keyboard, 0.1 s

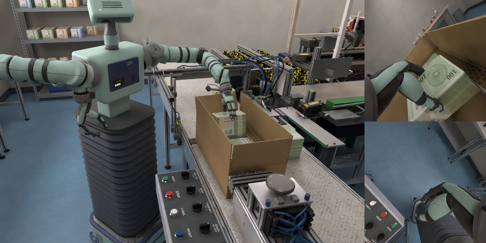R -279 445 805, 61 76 20, -73 65 -23, 24, tips 12 21 104, 18 58 105, 3 58 105. L 224 561 1166, 10 97 -22, -22 23 95, 77, tips 13 7 104, 19 -82 105, 4 -82 106. Base. Camera 780, 0 46 89, 100 0 0

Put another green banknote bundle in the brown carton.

R> x1 L> f5 x15
